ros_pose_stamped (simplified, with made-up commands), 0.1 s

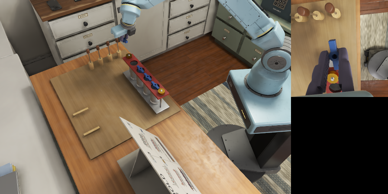R 678 -255 1039, 19 -28 -94, -83 -56 0, 17. Camera 640 693 1703, -4 -64 -76, -100 8 -2
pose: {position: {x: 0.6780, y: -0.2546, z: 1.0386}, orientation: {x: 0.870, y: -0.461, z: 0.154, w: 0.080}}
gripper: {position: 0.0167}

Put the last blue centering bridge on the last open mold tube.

pose: {position: {x: 0.6620, y: -0.2074, z: 1.0485}, orientation: {x: 0.865, y: -0.470, z: 0.153, w: 0.082}}
gripper: {position: 0.0099}
